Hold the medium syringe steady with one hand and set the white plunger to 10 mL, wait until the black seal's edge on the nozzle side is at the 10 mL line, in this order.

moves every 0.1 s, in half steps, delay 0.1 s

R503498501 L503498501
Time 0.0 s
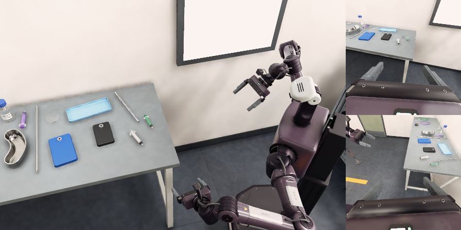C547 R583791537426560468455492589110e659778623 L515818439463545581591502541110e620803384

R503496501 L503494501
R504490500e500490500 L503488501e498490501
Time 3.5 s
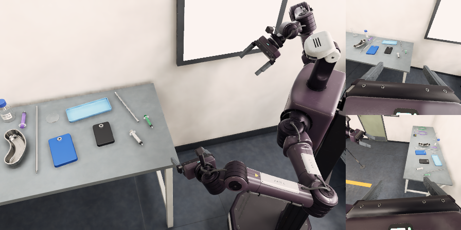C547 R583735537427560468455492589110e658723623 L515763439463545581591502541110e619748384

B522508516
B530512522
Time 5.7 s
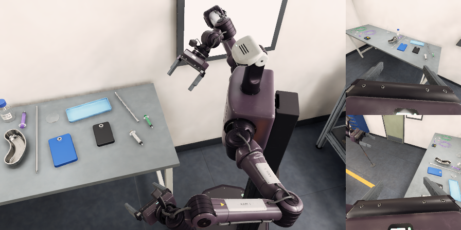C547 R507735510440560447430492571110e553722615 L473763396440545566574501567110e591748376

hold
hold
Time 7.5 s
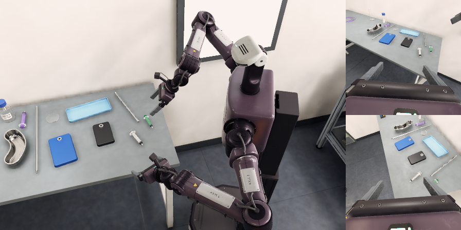C547 R473796532437578495503509600110e537726605 L470811462446554565577501563110e564756371

R461576530498530490500 L495560585497502497500
R462576529497530488460 L495560585497502497460
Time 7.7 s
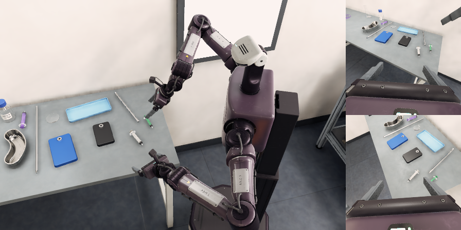C547 R468804536440580502515509598110e532730602 L469818472448556564578501563110e553757372

R465576530497530488460 L495560585497502499460
R465574530498530490460 L495560585497500499460
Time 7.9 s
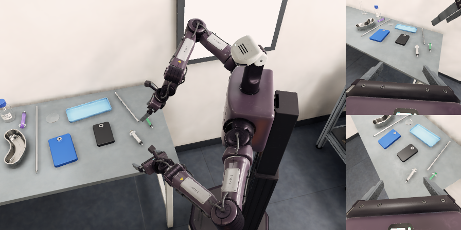C547 R464813539445583508527509596110e528734599 L468825481449557564578501562108e541760375

R466574528498528490500 L494560583497500497460
R466576528498528490500 L494560583497502497460
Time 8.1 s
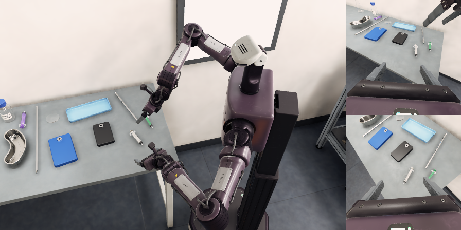C547 R460822542449585513538508592099e524738596 L468832490449558564578500562079e530764380

R466576528498530490460e469540463 L492560584497502497467
R466576528498530490462e473538462 L492562584497502499500
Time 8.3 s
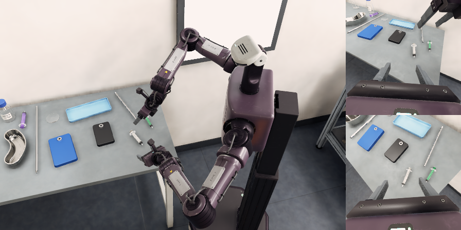C547 R456831545455587518549507587070e521743592 L467839499451560563579500561062e521769387

R466574528498530490500 L491560582497502499500e426540575
R468576527498530490500 L490562583497502497500
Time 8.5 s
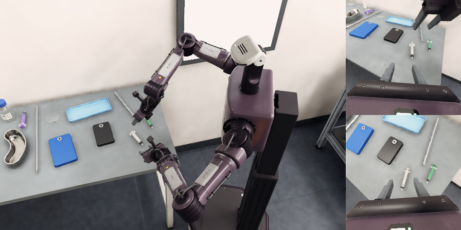C547 R451839548461589522559506581047e518747588 L466846508452561563580500561046e513774395

R470576526498528490500 L487560582497502497500
R472576527498528490500 L488560579497502497500
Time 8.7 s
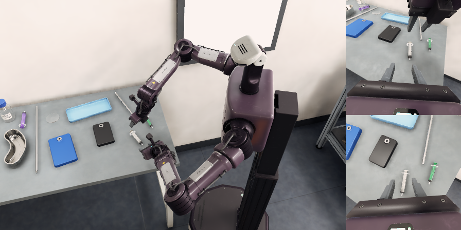C547 R448848551468591526568503573047e515753583 L464853518453562563580500560046e507778404

R475566524497526493500 L486552569
R482554519498522494500 L487544556497500499500
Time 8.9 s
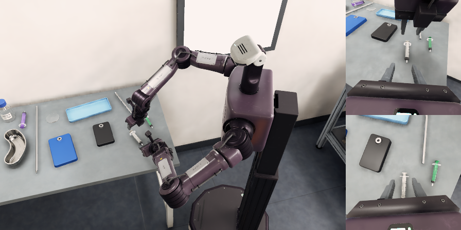C547 R444856554474592528575502566047e514759578 L462860526454563562580500559046e503783413

R490540513498516496500 L489532540
R498526510499510498500 L491522525
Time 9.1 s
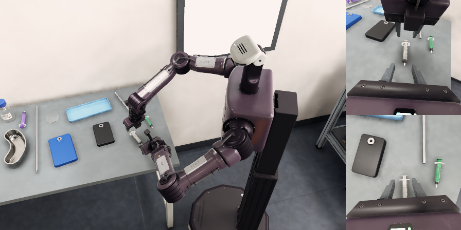C547 R443861555477593529579501561047e513763574 L461864531454564562580500560046e502786418

R501512506 L496508510
hold
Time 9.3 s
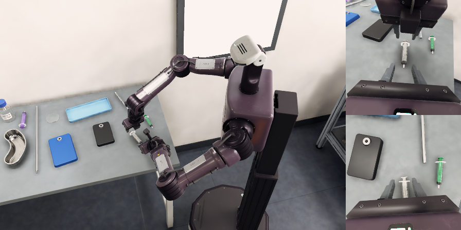C547 R443863556478593529581500559047e513765573 L460865532454564562580500560046e501787420

L502498499
L502500499
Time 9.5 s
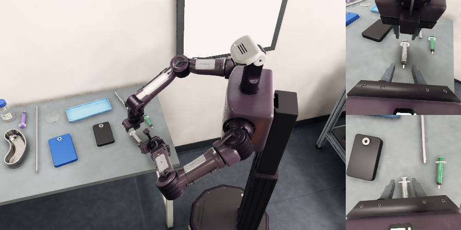C547 R443863556478593529580500559047e513765573 L460865532454564562580500560046e501787420

hold
hold
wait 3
